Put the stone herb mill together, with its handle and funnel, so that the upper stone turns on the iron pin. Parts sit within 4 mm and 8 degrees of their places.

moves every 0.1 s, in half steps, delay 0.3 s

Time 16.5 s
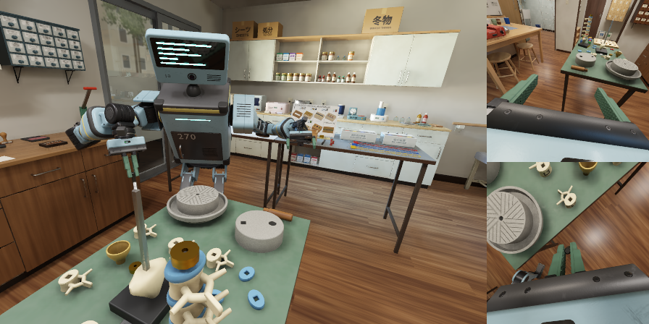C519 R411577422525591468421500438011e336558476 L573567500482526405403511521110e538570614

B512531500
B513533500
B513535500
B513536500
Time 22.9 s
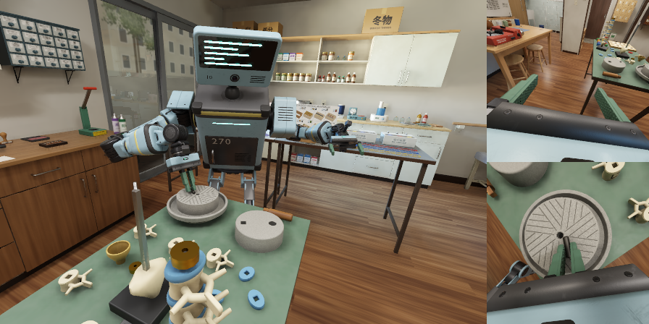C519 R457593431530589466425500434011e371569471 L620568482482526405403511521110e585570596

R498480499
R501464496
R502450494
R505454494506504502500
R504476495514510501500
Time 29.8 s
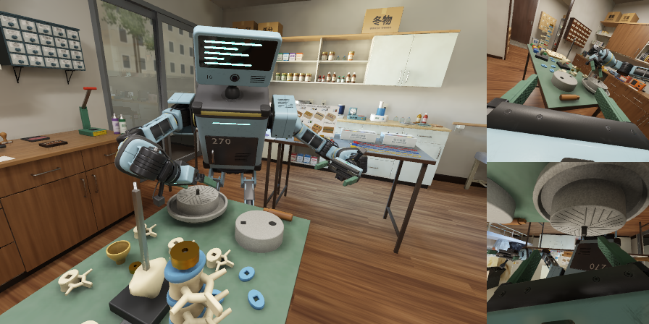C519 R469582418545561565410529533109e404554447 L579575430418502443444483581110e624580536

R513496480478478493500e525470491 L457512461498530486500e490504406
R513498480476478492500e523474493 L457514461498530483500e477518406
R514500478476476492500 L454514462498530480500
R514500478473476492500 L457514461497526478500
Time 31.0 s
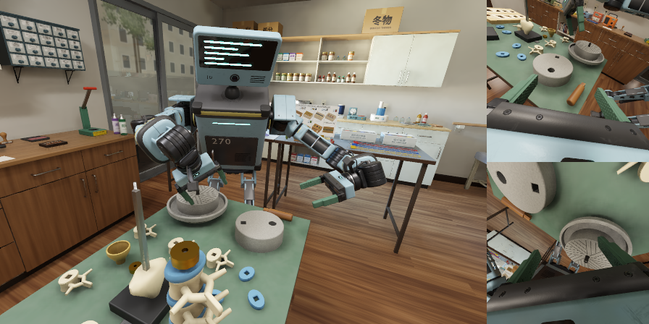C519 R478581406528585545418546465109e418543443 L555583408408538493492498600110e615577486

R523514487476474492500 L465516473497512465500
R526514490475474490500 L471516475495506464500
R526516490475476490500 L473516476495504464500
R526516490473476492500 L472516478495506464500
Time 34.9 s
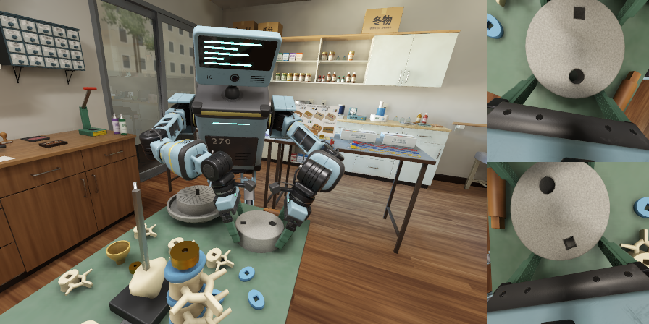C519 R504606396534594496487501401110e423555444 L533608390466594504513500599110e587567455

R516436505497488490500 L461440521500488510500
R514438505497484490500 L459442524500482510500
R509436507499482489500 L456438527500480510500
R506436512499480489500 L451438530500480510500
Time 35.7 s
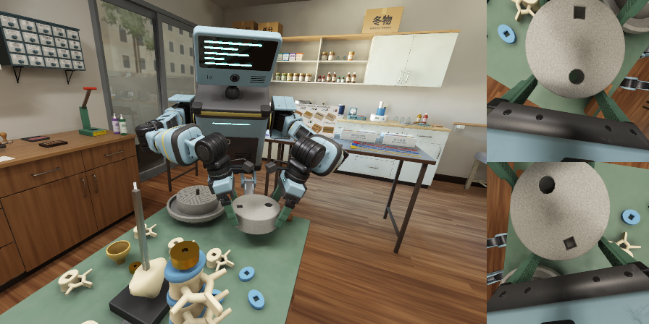C519 R499591396533594502503501400110e420547443 L529592396467594499497499600110e591563456

R498464529501480488500 L439464536497478510500
R495472532500480490500 L438470538497478510500
R493476535501480488500 L436474537494478511500
R492480537503478490500 L435478538494478511500
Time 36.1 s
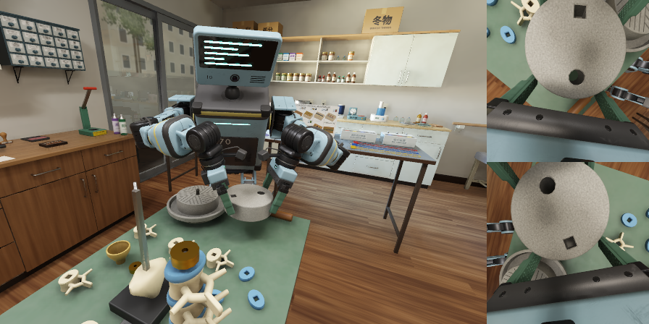C519 R494584398533594507518500402110e416544444 L523586403468595494481500598110e592562456

R491482538503478490500 L432480538494476511500
R491482541503478490500 L433482537495476509500
R491482541503478490500 L435480535494476511500e466516489
R492484542505478491500 L436480534494476511500e464514487
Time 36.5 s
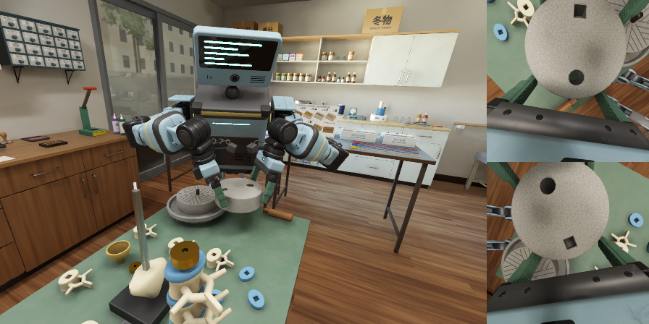C519 R486582403532594511533500406110e409544445 L514584411469595489467500594110e590563455

R491486544505478491500 L436480534494476511500
R492484542506478489500 L438480528493478509500
R497484540506480489500 L443480521491478511500
R506486535505486491500 L455480513491484511500
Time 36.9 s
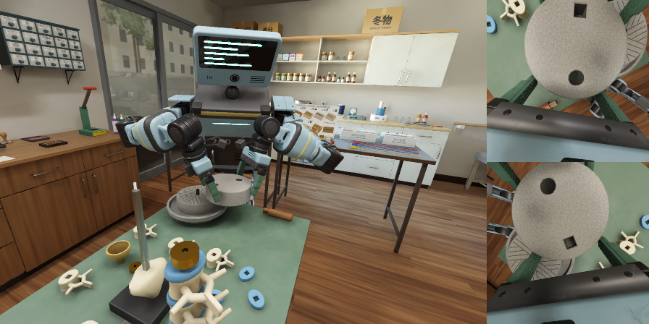C519 R478581408529594516547500412110e402545446 L504583421471595485452500588110e585565453

R514490531506490492500 L465480503493488509500e485488491
R519490525 L474482495e493486492
hold
hold
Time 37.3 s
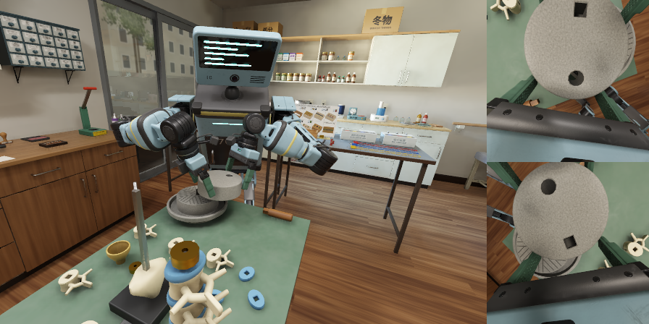C519 R472580412528594519558500418110e397545448 L496583428474595481442500582110e578566451

hold
hold
R520492523 L476482489
R512492524506498489500 L469482491491496508500
R495492529507498488500e474504510 L452480496
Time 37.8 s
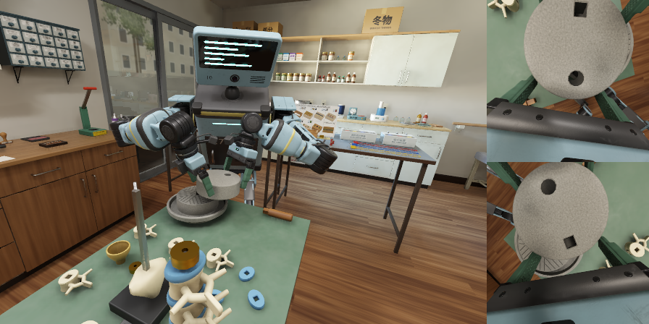C519 R471580413527594520559500419110e397545448 L495583429474595482441499581110e578564450

R483492532510498487500 L440480499492496507500e461478482
R475494536510498487500 L430482502494496505500e456464478
R471494538510498487500 L428482502494496505500e445468480
R471494538510498487500 L429482503494496505500
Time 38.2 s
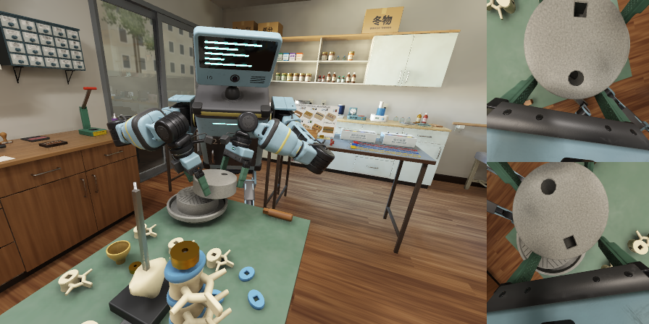C519 R467581414528594521559500419110e393545450 L491583431475595482441500580110e574564449

R475494536510498487500 L432482503494496505500
R488500531 L446488498
R505506526507498491500 L462496493
R518510522 L476502489
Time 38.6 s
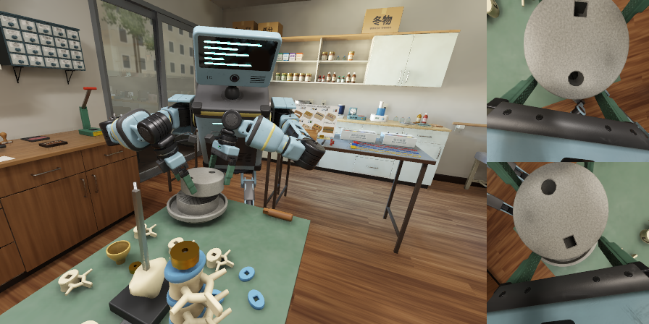C519 R454581418532592523559500419110e381547456 L478583435479597485441500580110e561558445

R524510518 L481504485
R525510520 L482504484
R525512520 L484504485
R525512520 L483506487
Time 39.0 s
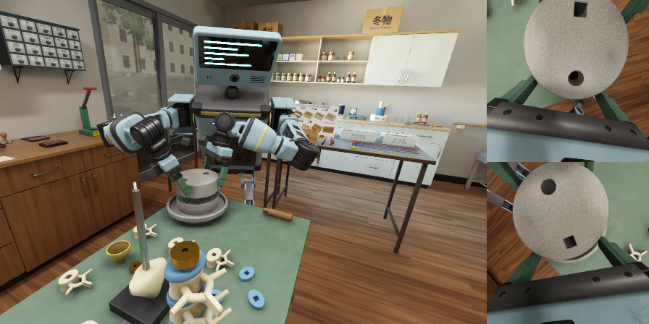C519 R452585419532592523559500420110e379549458 L475586435480597485440500580110e558560445

R525512520 L483506487
R525508520 L484502485
R525506520 L484500485
R525508520
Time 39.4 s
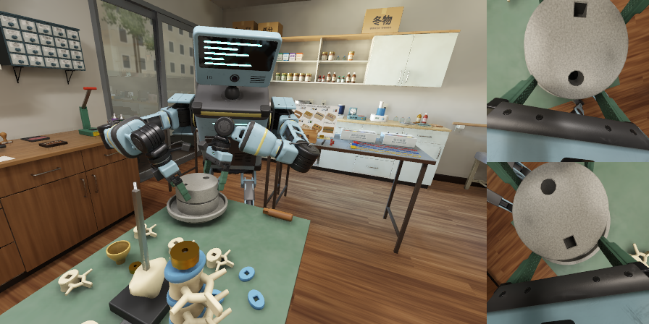C519 R452589419532592523559499420110e378551459 L475590436479597485441500580110e559562446

hold
hold
hold
hold
R516506512 L493500492
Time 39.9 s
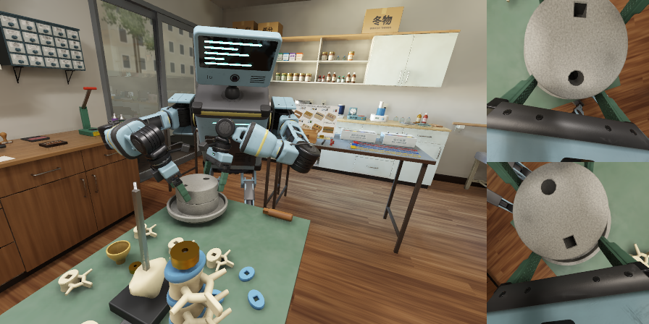C519 R452589419533591524559500420110e378552459 L475590435478596484441500580110e560562446

R505504504 L504496501
R487494490 L520486513
R469480478 L539476525
R464466472 L540466523499500502500e538474499
R472464474501502498500 L537466514499504502500e542458498
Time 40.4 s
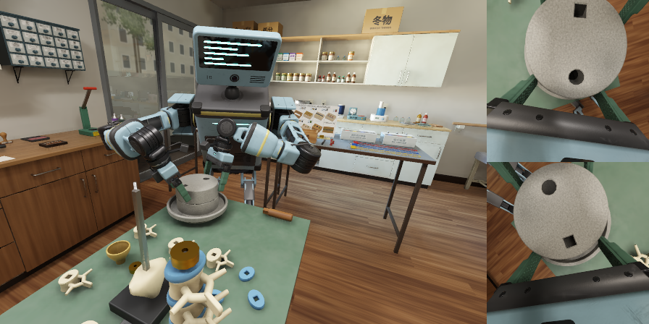C519 R451589418535590526560500420109e378552459 L477589437476595481440500580110e562563446

R483476477500512500500 L538480499499512504500e551474506
R488488476499524502500 L544498489499522507500e564500519
R490498474500532503500 L552510479500530510500
R491504470502536501500 L560518475501534511500
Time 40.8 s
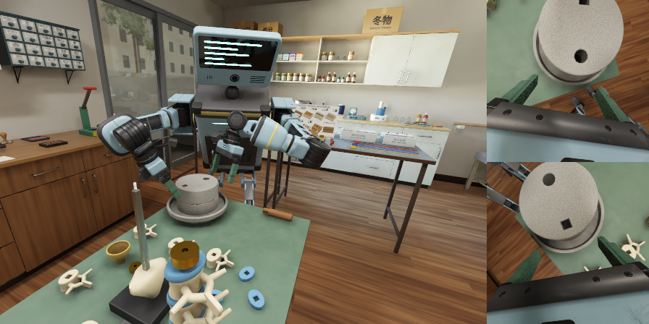C519 R445583412536590525557500418109e378549459 L486583440473595481443500582110e572557447

R490508467502536501500 L564520473500534513500
R489508466500536503500 L565520472499534512500
R489506466500536503500 L565520472499534512500
R489506466500538503500 L564520473499536514500
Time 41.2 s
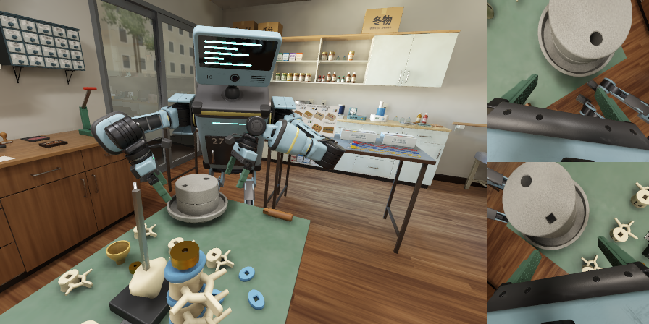C519 R443583406541590516535501406109e376548460 L498586435463592489464497593110e590561455

R489508466499538502500 L564520473499536514500
R489508466499536502500 L564520473499536512500
R486508466500536503500 L564520473499536512500
R487506467502536501500 L565518475497536513500
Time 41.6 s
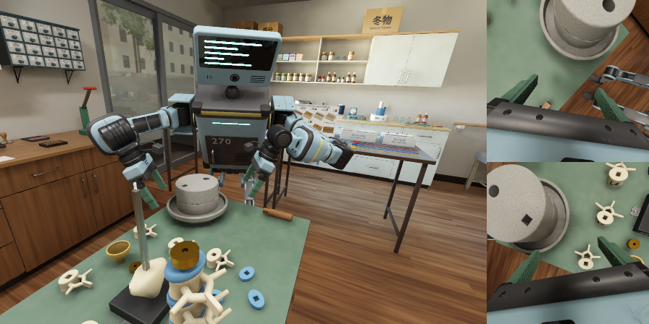C519 R440585399542591504507501400109e376549460 L512590429453588499490495599110e603564465

R489506466502536501500 L565518475497534513500
R489508466500536503500 L565520475499534512500
R487508467499536502500e498492499 L561520477499534512500
R486508466499536502500 L554516479497530510500
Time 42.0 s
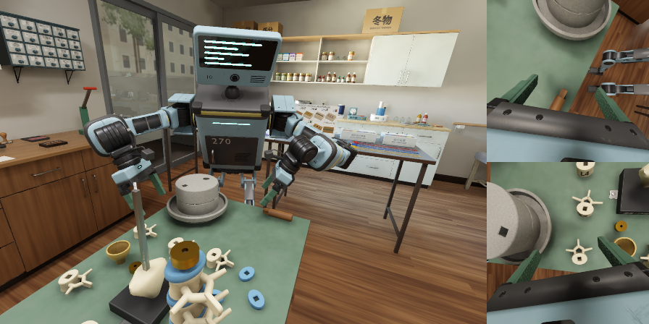C519 R437586391541591494480503402109e376549460 L527594423446584511516497599110e608566470

R486506466500538503500 L539512485498522506500
R487506467500538503500 L525508491499514504500
R486506466500536503500 L514504495
R485508468500536503500 L504500498500502500500
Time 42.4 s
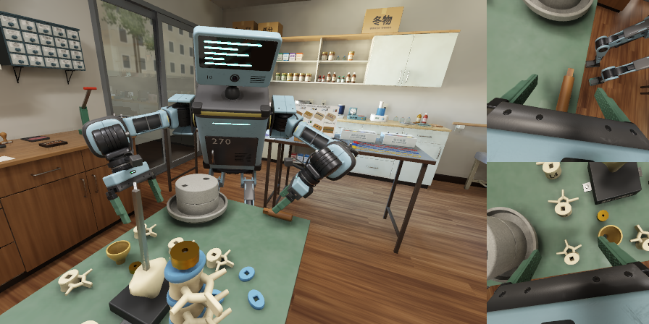C519 R435588384536592483454502411109e376548460 L538598419445580522537500593110e609567471

R485508468499536502500
R485508468500536503500
R486506466500536503500
R487506467500538503500
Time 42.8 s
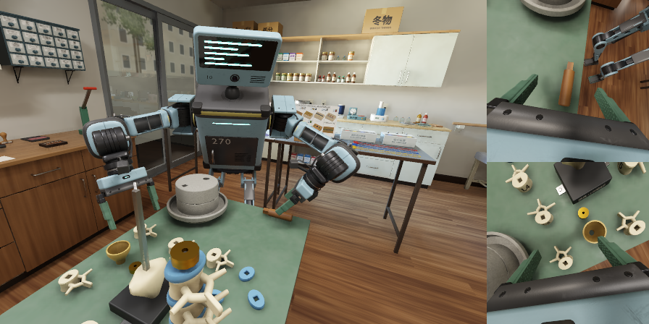C519 R432589378530592476434502425109e378547459 L540598418444580524540500592110e608567471

R485508468500538503500
R483508469499536502500
R483506469499536502500
R485506471500534503500
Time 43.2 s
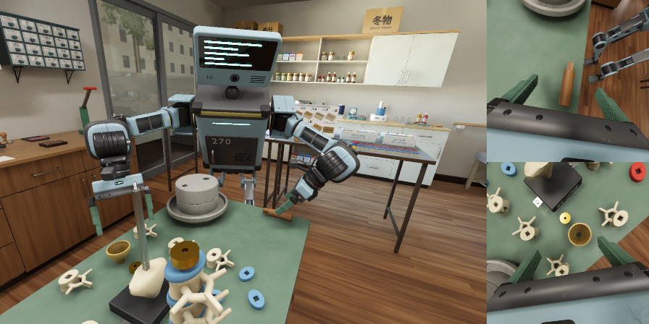C519 R429591371521593469416501446109e381547456 L540598418445580524540500592110e608567471

R490504477500526503500
R494504485500518500500
R495502494500510500500
hold
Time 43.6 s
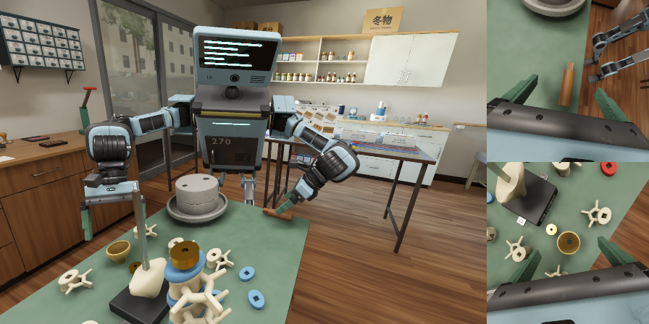C519 R425592364511593465405500470109e385546454 L540598418445580524540500592110e608567471

hold
hold
hold
L499506502500500500460
L500512503500498500460
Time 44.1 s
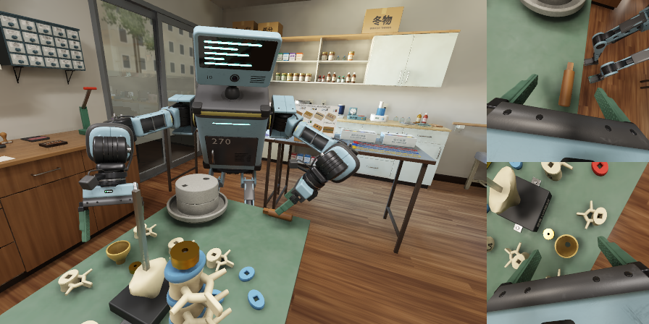C519 R425592363509593464403500476109e387546453 L540598418445580524540500592110e608567471

L500516503500498500460
L500516503500498500460e505498504
L499518502500498500468
L500520503500496500500
L500532503
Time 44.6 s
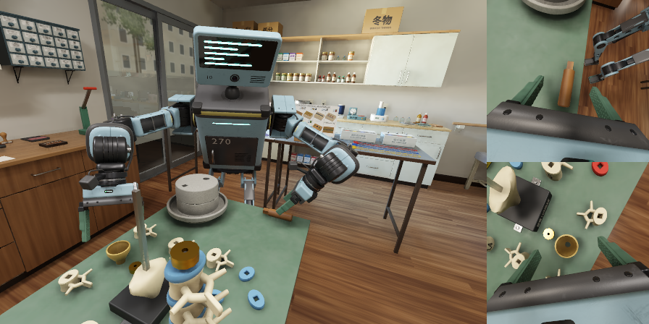C519 R425592363509593464403500475109e387546453 L540601419444580524539500592075e609567472

L499538502
L499536502
L500528500
L500514500
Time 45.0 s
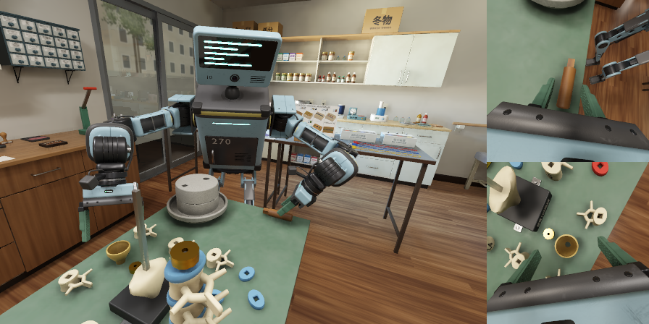C519 R425592363509593464403500475109e387546453 L540607419444580523537500593050e609569473

hold
L500500500
hold
hold
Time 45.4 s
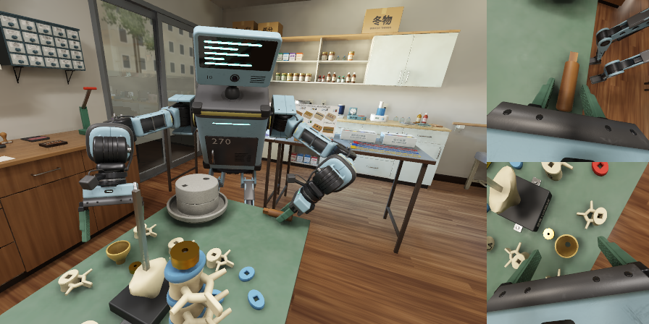C519 R425592363509593464403500475109e387546453 L539611419444580523537500593050e609571473

L500500500500500500460
L500500500500500500460
L500500500500500500460
L500500500500500500465
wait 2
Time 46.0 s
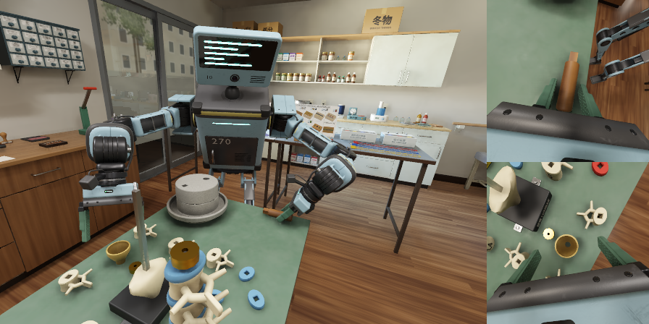C519 R425592363509593464403500475109e387546453 L539611419444580523537500593035e609571473

L500492500
L500480500
L497466500
L494458501498502499500
L488454499494506498500
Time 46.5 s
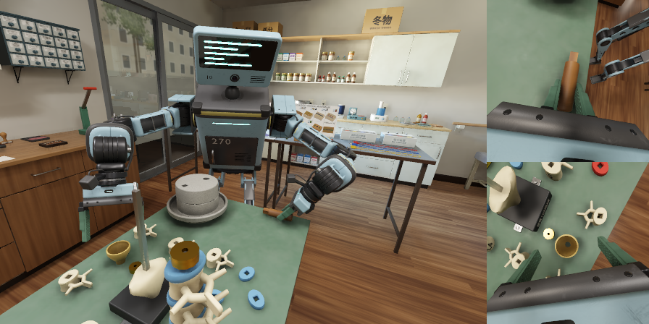C519 R425592363509593464403500475109e387546453 L539611419444580523537500593026e609570473

L483456499484514498500
L476460499477520497500
L468460498474524498500
L464458497472524496500
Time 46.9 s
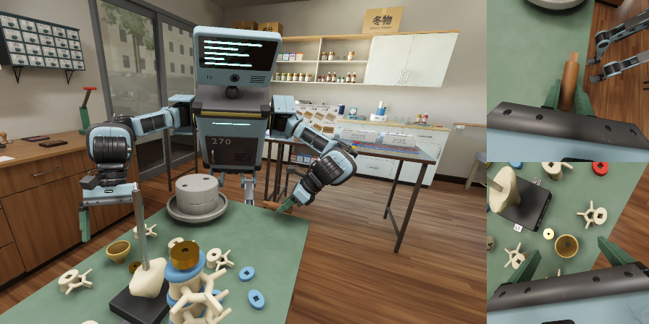C519 R425592363509593464403500475109e387546453 L537601419446581521540503591026e609567471

L464458497472524496500
L466456499471524498500
L464458500471524498500
L463458499471524498500
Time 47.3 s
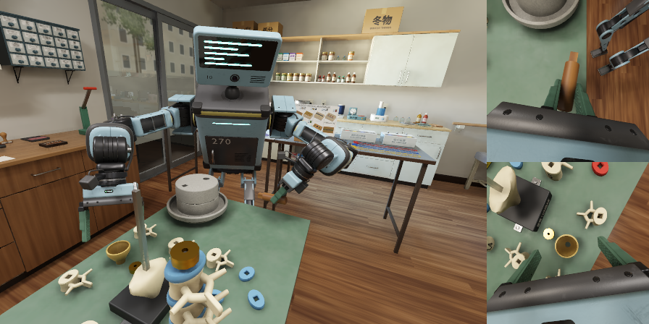C519 R425592363509593464403500475109e387546453 L532594419450585515554517583026e607564468

L464458497472524496500
L464458497472526496500
L464458497472524496500
L461460498472524496500
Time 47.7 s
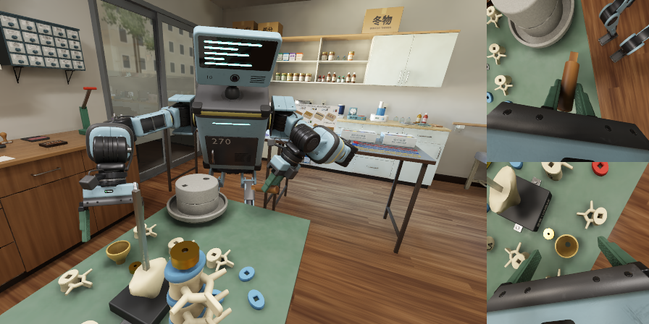C519 R425592363509593464403500475109e387546453 L524584419454589505568532566026e604561464

L461462498472524496500
L458464498471526498500
L458466498471526498500
L458470498472524496500
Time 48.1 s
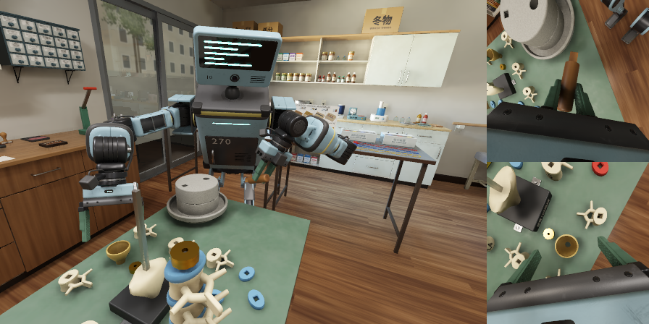C519 R425592363509593464403500475109e387546453 L515574418457590493581542542026e597556458

L457472497472524496500
L456476498472524496500
L456478498471524498500
L453482499471524498500
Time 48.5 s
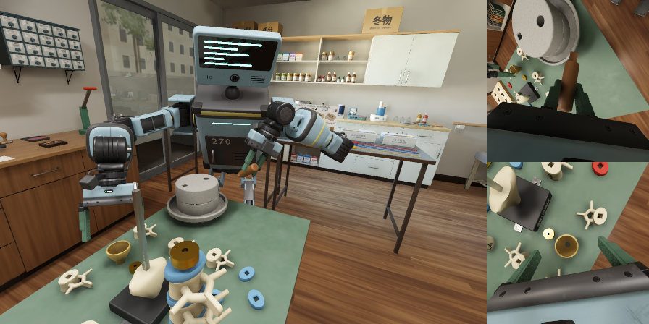C519 R425592363509593464403500475109e387546453 L506567418457589482588545516026e592553453

L453484499471526498500
L451486498472524496500
L451488498474524498500
L450492499472524496500
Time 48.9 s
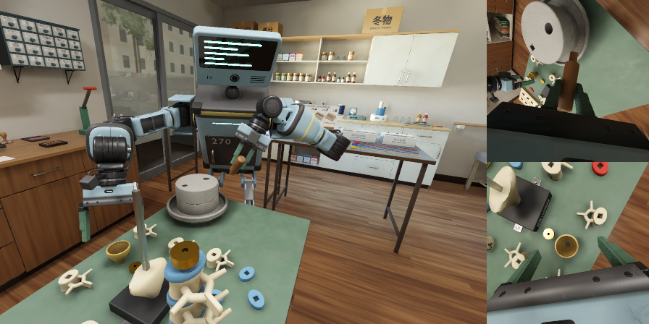C519 R425592363509593464403500475109e387546453 L496563418455585472589544490026e586551450

L449494501471524498500
L447496500471524498500
L447500500471526498500
L444504500472526496500
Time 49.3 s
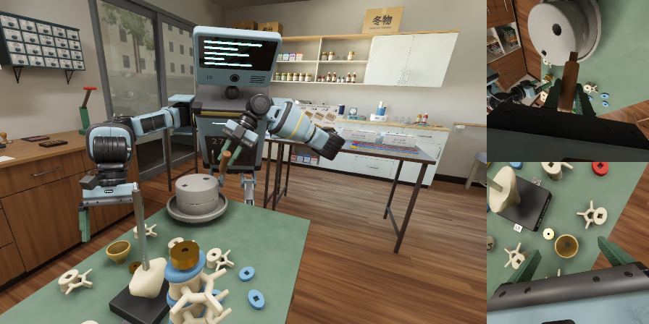C519 R425592363509593464403500475109e387546453 L485561417452579463586537466026e579550447

L444506500472524496500
L444506500472524496500
L443510501471524498500
L445510503473524499500
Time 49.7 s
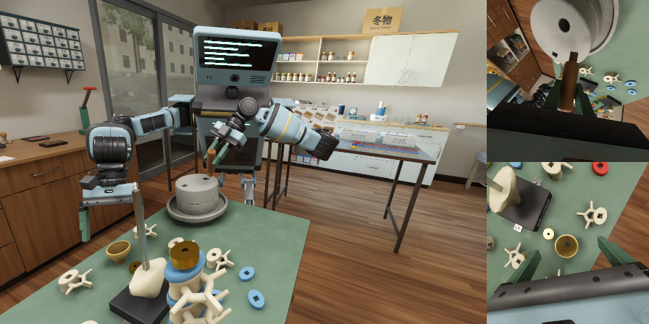C519 R425592363509593464403500475109e387546453 L473561417446572457578525443026e573550445

L446512501474524498500
L454510500477520497500
L467506500484512498500
L482502501491506498500
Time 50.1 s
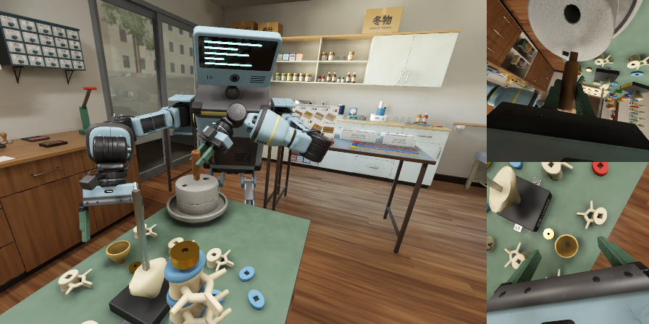C519 R425592363509593464403500475109e387546453 L462563418440565453568511428026e568551445

L494500501497504500500
hold
hold
hold
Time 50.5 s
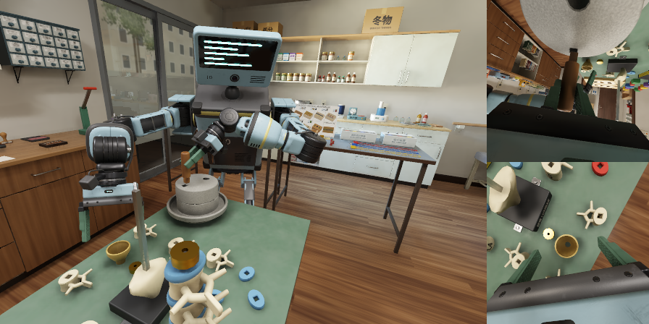C519 R425592363509593464403500475109e387546453 L455564418436560452560500420026e564552444

hold
L494508498501500498500
L488514496501502498500
L490518497
L496516499
